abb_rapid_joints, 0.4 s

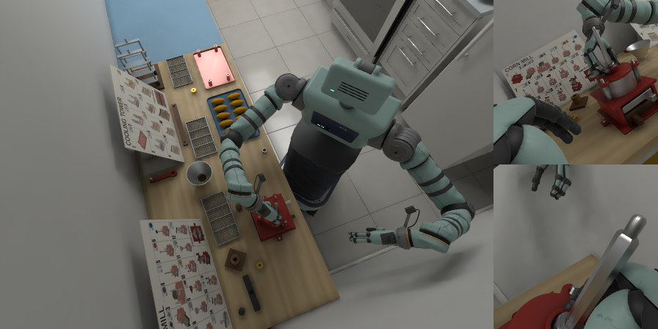R joints 81 35 -31 81 129 -106 28, 541 -18 144, -36 14 -92, 34 94 1, 32, tips 13 10 105, 17 54 105, 3 56 105. L joints 30 72 15 119 132 -87 31, 450 260 176, -5 -40 -92, -75 62 -23, 58, tips 13 -4 105, 18 -75 106, 3 -74 105. Torso joints 148. Base. Camera 743 22 1047, -31 -24 -92, -55 83 -3
T_ROB_R: MoveAbsJ [81.4,34.7,-31.3,80.9,129.4,-106.3,27.6], vmax, fine, tool0;
T_ROB_R: g_MoveTo 32.2;
T_ROB_R: Set_thumb [12.7,10.3,104.6];
T_ROB_R: Set_index [17.1,54.5,105.2];
T_ROB_R: Set_middle [3.0,55.7,105.4];
T_ROB_L: MoveAbsJ [29.7,72.2,15.3,119.5,132.0,-87.3,30.6], vmax, fine, tool0;
T_ROB_L: g_MoveTo 58.2;
T_ROB_L: Set_thumb [12.6,-3.8,104.7];
T_ROB_L: Set_index [17.5,-74.5,105.5];
T_ROB_L: Set_middle [3.3,-74.5,105.4];
Set_torso [148.4];
Set_base [0.0,0.0,0.0];

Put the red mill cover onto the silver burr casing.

T_ROB_R: MoveAbsJ [84.0,35.2,-31.5,79.0,131.5,-107.5,28.2], vmax, fine, tool0;
T_ROB_R: g_MoveTo 38.0;
T_ROB_R: Set_thumb [12.6,7.3,104.5];
T_ROB_R: Set_index [17.0,57.0,105.4];
T_ROB_R: Set_middle [3.1,59.8,105.6];
T_ROB_L: MoveAbsJ [48.8,67.2,-6.8,115.4,116.9,-86.1,36.5], vmax, fine, tool0;
T_ROB_L: g_MoveTo 44.3;
T_ROB_L: Set_thumb [12.6,-12.7,104.6];
T_ROB_L: Set_index [17.5,-66.7,105.5];
T_ROB_L: Set_middle [3.3,-65.4,105.4];
